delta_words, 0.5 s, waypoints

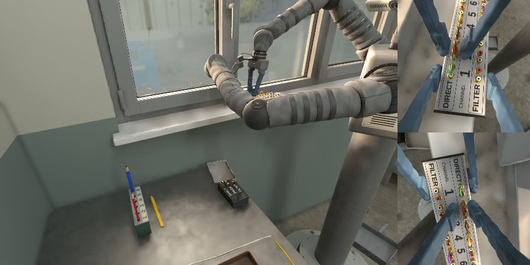R 246 334 1027, -14 99 -6, -39 0 92, 16. L 213 365 990, 61 75 26, 39 0 -92, 74. Camera 1428, -2 47 88, 100 5 0

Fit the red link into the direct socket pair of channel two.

R left 1 up 18 near 1 tipaway 0 L down 5 tipaway 0 close 10
